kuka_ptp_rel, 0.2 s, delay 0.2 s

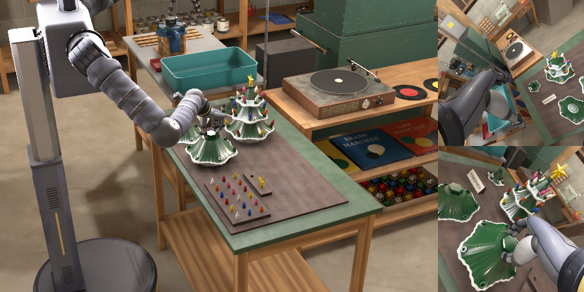R joints 39 39 -67 103 30 -54 33, 509 -97 924, 2 -1 -100, 85 52 1, 46, tips 15 16 124, 24 77 126, 7 77 125, -10 39 64, -22 39 58. L joints 83 54 -52 115 68 -100 51, 520 241 1308, 0 0 -100, -100 0 0, 96, tips 15 12 123, 21 -106 124, 4 -106 125, -13 -107 122, -28 -104 102. Torso joints 853. Base. Camera -143 -1928 2037, 30 80 -52, 94 -35 -1

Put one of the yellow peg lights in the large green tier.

R: PTP_REL {A1 0.34, A2 0.20, A3 0.20, A4 0.69, A5 0.39, A6 -0.69, A7 0.03}
R: GRIP(46.1)
